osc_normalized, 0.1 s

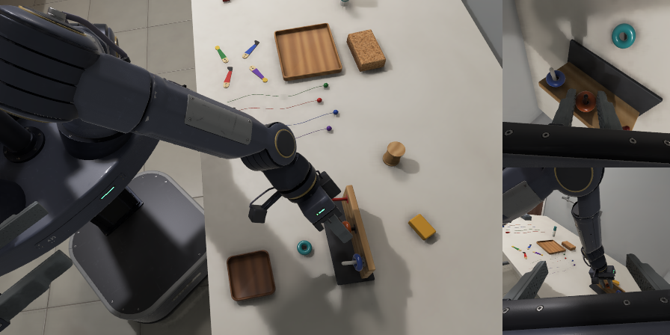R 377 -1 343, 1 100 -7, 91 2 41, 110. L 581 320 71, 64 13 -76, -74 39 -55, 29. Camera 650 107 711, -38 27 -88, 71 70 -10

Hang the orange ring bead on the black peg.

[0.000, 0.003, 0.000, 0.000, 0.000, 0.000, -1.00, 0.003, 0.002, -0.001, 0.000, 0.000, 0.000, 1.00]
